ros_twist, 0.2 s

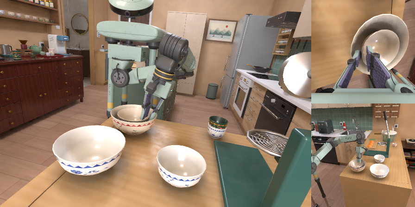R 612 264 952, -4 -24 -97, -16 -96 24, 17. Camera 1152 391 1198, -92 -18 -34, -23 97 10

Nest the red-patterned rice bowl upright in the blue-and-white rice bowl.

twist: {linear: {x: 0.000, y: -0.002, z: 0.000}, angular: {x: 0.00, y: 0.00, z: 0.00}}
gripper: {position: 0.000}
